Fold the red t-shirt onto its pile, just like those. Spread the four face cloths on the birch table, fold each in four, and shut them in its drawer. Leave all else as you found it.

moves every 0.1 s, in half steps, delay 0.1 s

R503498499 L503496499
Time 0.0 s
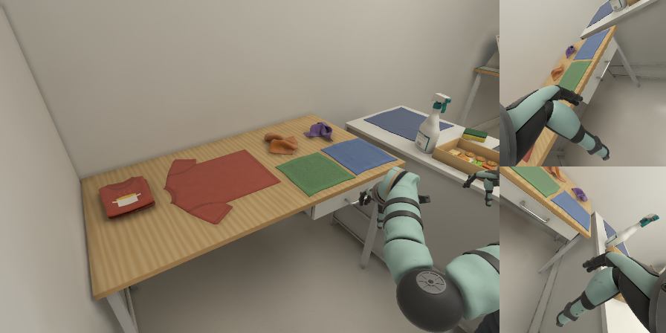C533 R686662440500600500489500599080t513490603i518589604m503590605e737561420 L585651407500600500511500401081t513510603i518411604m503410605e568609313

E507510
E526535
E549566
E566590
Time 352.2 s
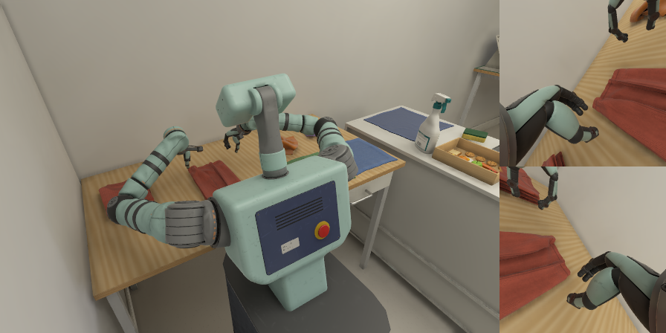C533 R474658524493600505422491562033t512516604i518562605m503563605e570628504 L430658498498600509517509402034t512484604i518437605m503438605e399645412

R466510520499498497500 L493510542498500499500
R464516523499498497500 L492514546497500501500
R462520522499498497500 L492518546497500501500
R463524521499498497500 L493522544498502499500
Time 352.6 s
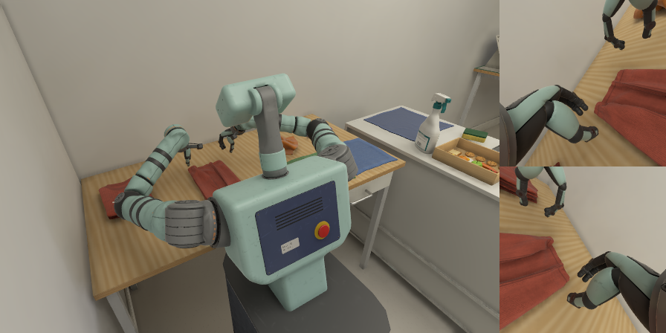C533 R467661529494600504421493561032t512517604i518561605m503562605e562630505 L428661507499600507517507402032t513483604i518438605m503438605e403645417

R466528520 L495528541498502499500
R467530518499498497500 L496530536497500501500
R473532515 L497532530497500501500
R478534511498500499500 L498536524497500501500
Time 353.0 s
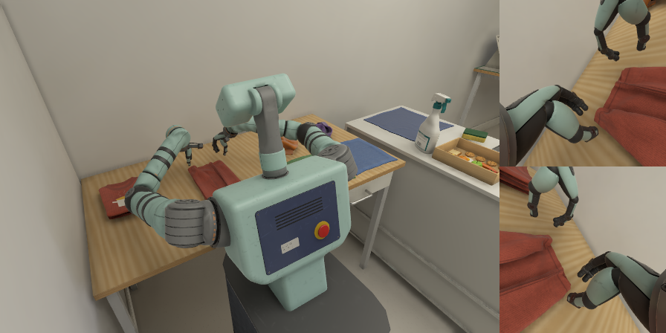C533 R459668534497600502420496560032t512517604i518561605m503562605e552633504 L427667516499600504516504401032t513483604i518438605m503438605e409645423

R483538506499500497500 L502538517498500499500
R487538507499500497500 L499538513498500499500
R491534504499500497500 L500536509497500501500
R493528501 L502530505497500501500
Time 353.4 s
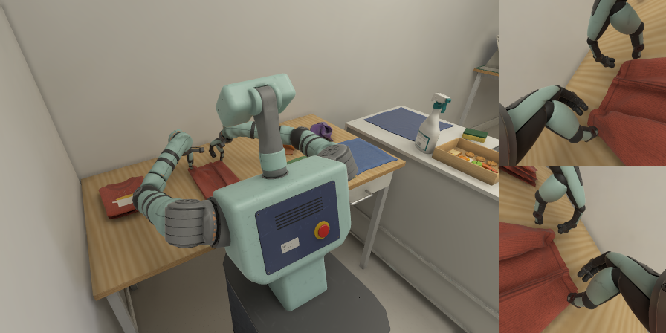C533 R455677536499600501420499560032t512517604i518561605m503562605e546637502 L427677521500600501516501401032t513483604i518438605m503438605e414647426

R497516498500500500500 L503516499
R501502498 L502502497
hold
hold
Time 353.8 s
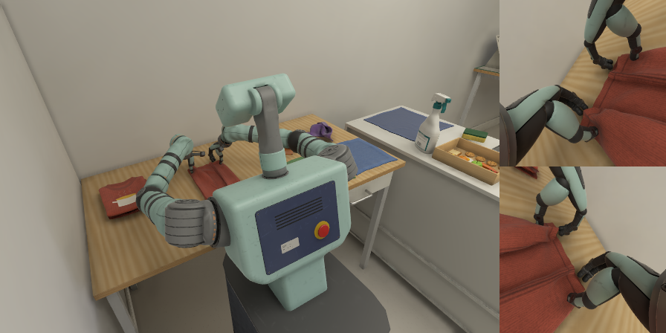C533 R454681536500600500420500559032t512517604i518561605m503562605e544639501 L427681522500600500516500401032t513483604i518438605m503438605e415649427

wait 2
R501498498 L501498498
R502500497
R502500497 L499500497
R501500498 L499502497
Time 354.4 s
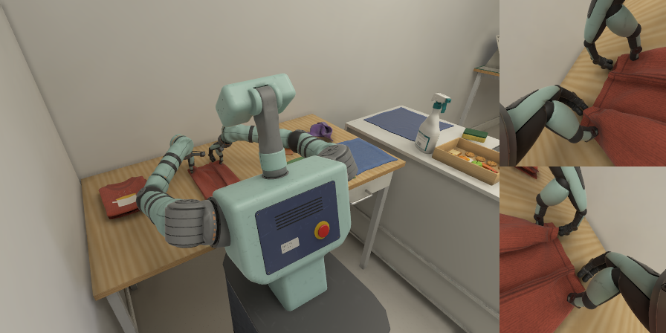C533 R454682536500600500420500559032t512517604i518561605m503562605e544639501 L427681522500600500516500401032t513483604i518438605m503438605e415649427

R501502498 L502502497
R501502498 L502500497
Rt500499500 L501500498
R501502498
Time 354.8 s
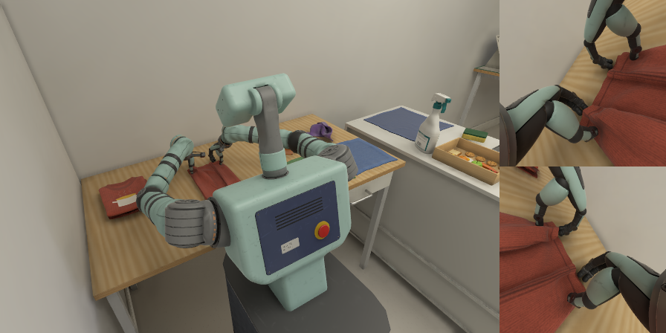C533 R454682537500600500420500559032t513517604i518561605m503562605e544640501 L427682522500600500516500401032t512483604i518438605m503438605e415649427

hold
hold
R502500497t500502500i500498500m500497500 Lt500498500i500503500m500502500
Rt500504500i500496500m500495500 L500500496t500496500i500505500m500504500
R505502496t500504500i500496500 L501500494i500505500
